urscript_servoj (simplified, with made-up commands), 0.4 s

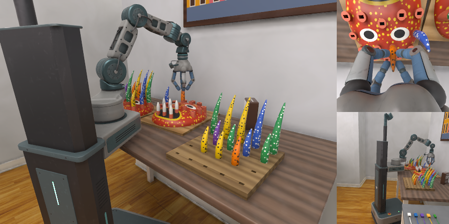R joints -24 60 23 95 0 62 -59, 542 -174 963, 1 0 -100, 92 39 1, 28, tips 0 -24 156, 24 0 157, 0 24 158, -24 0 157. Torso joints 588. Base. Camera -567 -506 1203, 88 34 -32, 35 -94 -3
servoj([-0.4142, 1.0487, 0.4029, 1.6512, -0.0070, 1.0787, -1.0250])
rq_move(210)
set_thumb([0.000, -0.024, 0.156])
set_index([0.024, 0.000, 0.157])
set_middle([0.000, 0.024, 0.158])
set_ring([-0.024, 0.000, 0.157])
set_torso([0.588])
set_base([0.000, 0.000, 0.0000])

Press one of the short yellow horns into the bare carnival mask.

servoj([-0.3696, 1.0913, 0.2833, 1.6779, -0.0096, 1.1791, -1.0990])
rq_move(201)
set_thumb([0.000, -0.026, 0.157])
set_index([0.026, 0.000, 0.157])
set_middle([0.000, 0.027, 0.158])
set_ring([-0.027, 0.000, 0.157])
set_base([0.000, 0.000, 0.0006])
